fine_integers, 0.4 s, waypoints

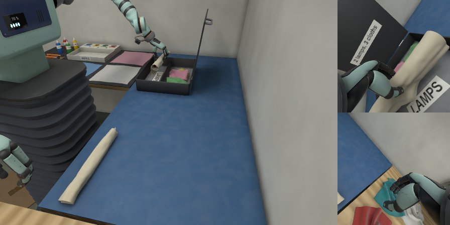R 349 -388 243, 0 0 -100, 100 9 0, 29, tips 12 19 105, 18 60 105, 3 60 105. L 342 513 127, 1 15 -99, -100 -6 -2, 23, tips 13 -22 104, 18 -57 105, 3 -57 105. Base. Camera 662 -528 527, -21 79 -58, 97 25 0
34857,-38827,24336,-21179,-23183,-43,2911,1238,1862,10458,1794,6019,10543,338,6047,10504,34184,51281,12725,-22018,20747,1407,2254,1264,-2178,10446,1836,-5674,10538,312,-5709,10482,0,0,0

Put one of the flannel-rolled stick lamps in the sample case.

34873,-38868,24285,-21159,-23183,-80,2918,1250,1839,10460,1792,6025,10540,340,6053,10501,34218,51284,12465,-22014,20744,1412,760,1387,-3871,9942,1746,-4589,10245,338,-5261,10327,-18,0,0
